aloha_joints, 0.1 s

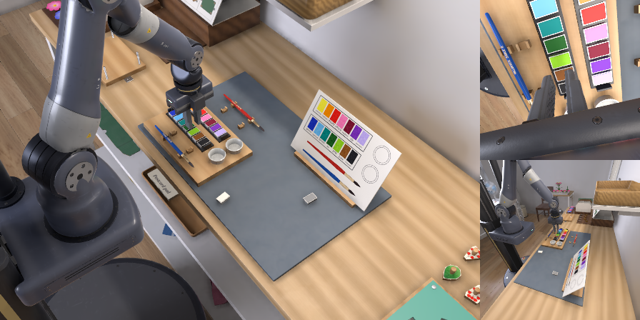R joints -15 34 106 0 39 -77, 418 98 84, 0 0 -100, 100 3 0, 16. Torso joints 512. Base. Camera -35 -754 1056, 37 53 -76, 81 -59 -1
[-0.265, 0.594, 1.856, -0.001, 0.687, -1.339, 0.14, 0.512, 0.000, 0.000, 0.000]

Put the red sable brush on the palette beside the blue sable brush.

[-0.227, 0.712, 1.617, -0.001, 0.806, -1.371, 0.17, 0.512, 0.000, 0.000, 0.000]
